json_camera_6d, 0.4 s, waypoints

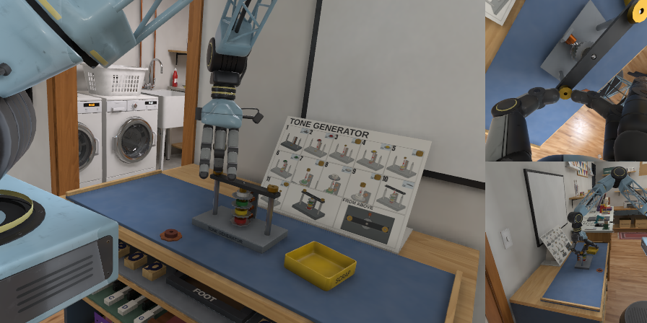R -61 21 906, -8 99 14, 6 14 -99, 18, tips 0 -23 157, 30 121 161, 0 18 160, -30 122 158. Camera 411, 9 -96 -26
{"arm": {"position": [-0.061, 0.021, 0.906], "rotation": [0.995, 0.070, 0.067, 0.057, 0.142, -0.988], "gripper": 0.018, "thumb": [0.000, -0.023, 0.157], "index": [0.030, 0.121, 0.161], "middle": [0.000, 0.018, 0.160], "ring": [-0.030, 0.122, 0.158]}}

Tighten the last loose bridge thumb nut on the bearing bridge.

{"arm": {"position": [-0.061, 0.021, 0.906], "rotation": [0.990, 0.111, -0.085, -0.099, 0.126, -0.987], "gripper": 0.002, "thumb": [0.000, -0.018, 0.156], "index": [0.030, 0.116, 0.163], "middle": [0.000, 0.011, 0.157], "ring": [-0.030, 0.112, 0.167]}}
